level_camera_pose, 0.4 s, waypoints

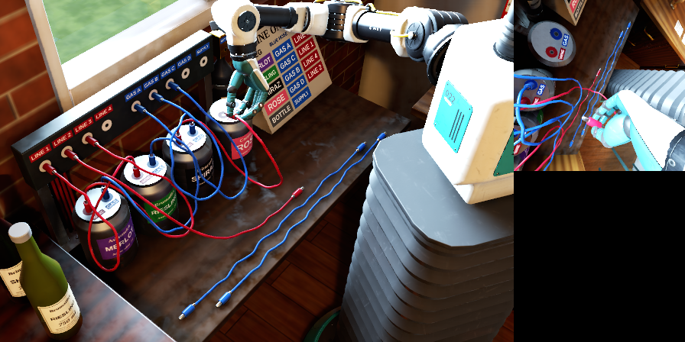R -46 847 1008, -41 73 -55, 71 63 31, 10, tips 14 35 124, 22 59 127, 4 61 125, -13 55 122, -27 54 109. Base. Camera 1187, 1 72 69, 100 -1 0
R489712502459573445571563531010t500500500i500500500m500500500r500500500l500500500 B500500500

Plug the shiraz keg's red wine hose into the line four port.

R488712501459573445571563531000t503520493i499485495m500494497r500497499 B587559470
